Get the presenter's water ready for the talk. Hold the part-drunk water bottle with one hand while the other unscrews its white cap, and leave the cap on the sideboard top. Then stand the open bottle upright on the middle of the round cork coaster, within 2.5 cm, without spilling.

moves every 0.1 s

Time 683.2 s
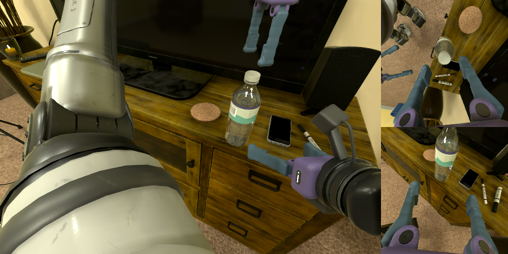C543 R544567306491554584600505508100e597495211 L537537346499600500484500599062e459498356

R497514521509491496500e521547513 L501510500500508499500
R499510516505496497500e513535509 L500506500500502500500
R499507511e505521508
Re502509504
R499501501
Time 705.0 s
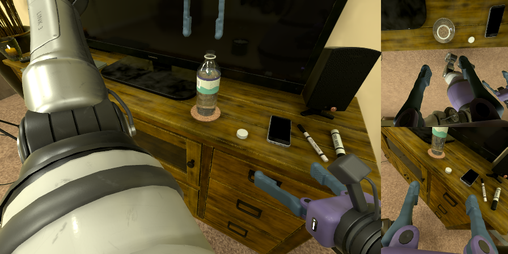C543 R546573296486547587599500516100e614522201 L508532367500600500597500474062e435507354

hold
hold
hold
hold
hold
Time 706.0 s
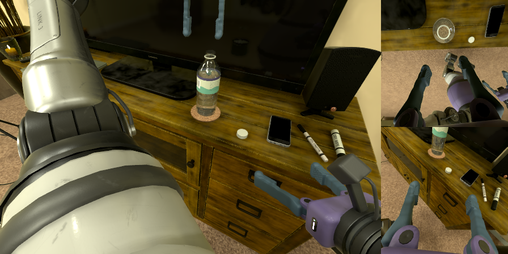C543 R546573296486547587599500516100e614522201 L508532367500600500597500474062e435507354

done
